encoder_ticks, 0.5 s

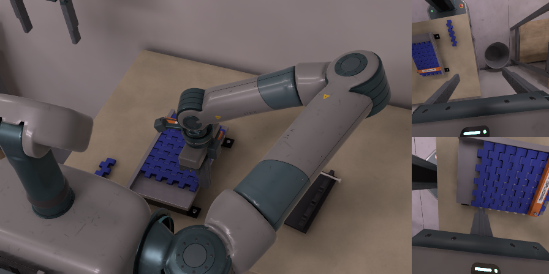R joints 104 25 -113 132 -92 69 15, 417 -80 59, 0 -1 -100, 100 0 0, 0. L joints -32 134 38 103 125 -80 36, 548 358 311, 0 0 -100, 0 100 0, 128. Torso joints 702. Base. Camera -318 -479 1215, 57 30 -76, 38 -92 -8
3229,2327,764,3549,1003,2838,2219,0,1687,3573,2483,3218,3471,1134,2458,128,702,0,0,2048

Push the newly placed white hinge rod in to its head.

3256,2346,771,3562,1030,2835,2244,40,1687,3573,2483,3219,3471,1134,2458,128,702,0,0,2048
